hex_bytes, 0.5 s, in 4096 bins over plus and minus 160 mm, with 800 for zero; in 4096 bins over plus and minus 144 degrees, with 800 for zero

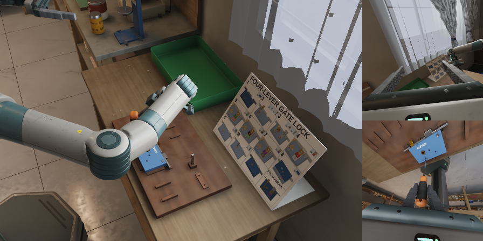R -162 918 861, -64 76 15, -21 1 -98, 33. L -357 613 1145, 99 7 -14, -15 12 -98, 128. Base. Camera 1125, 0 72 69, 100 0 0

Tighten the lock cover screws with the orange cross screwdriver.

84A80985C800800800FFB800800800800800800000800800800
